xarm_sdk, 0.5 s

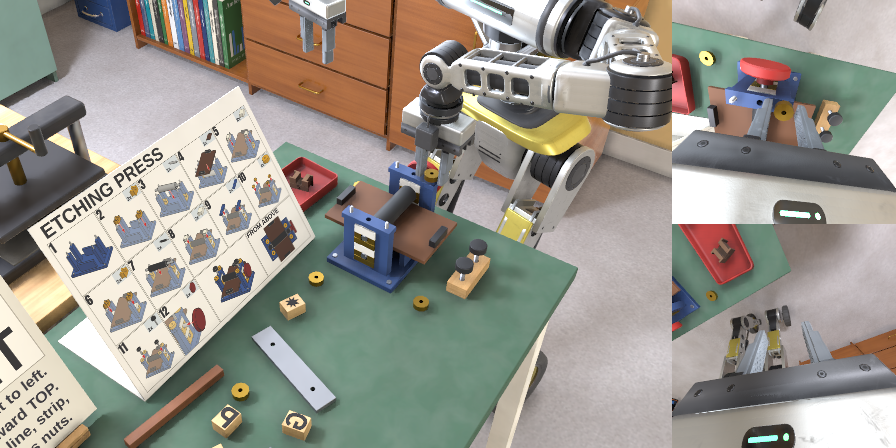R 304 -235 1042, 0 1 -100, 0 -100 -1, 48. L 341 110 971, 1 0 -100, -21 98 0, 32. Base. Camera 1111 743 1761, -48 -55 -68, -75 66 0
right.set_servo_cartesian([304.3, -235.5, 1042.1, -179.7, 0.0, -0.1])
right.set_gripper_position(374)
left.set_servo_cartesian([341.2, 110.0, 971.0, -179.8, 0.3, -167.8])
left.set_gripper_position(250)
base.move(0.0, 0.0, 0.0)

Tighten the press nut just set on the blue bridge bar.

right.set_servo_cartesian([304.5, -235.4, 1041.6, -179.7, 0.0, -0.1])
left.set_servo_cartesian([341.3, 110.0, 970.9, -180.0, 0.3, -136.6])
left.set_gripper_position(33)
base.move(0.1, 0.0, 0.0)
